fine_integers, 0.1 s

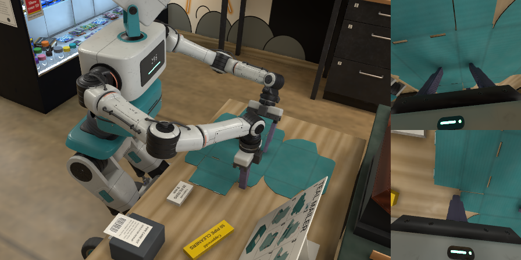R 534 -148 12, 0 -1 -100, 17 99 -1, 0. L 527 71 19, -8 -51 -86, 99 -17 0, 84. Base. Camera 648 -1098 939, -24 77 -60, 95 32 4
53444,-14780,1209,2606,31287,-102,0,52664,7110,1903,20910,17652,-5754,8394,0,0,0

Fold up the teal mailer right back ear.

53637,-14248,1159,2611,31297,-54,0,52660,7205,426,20937,17776,-5638,8368,0,6,3
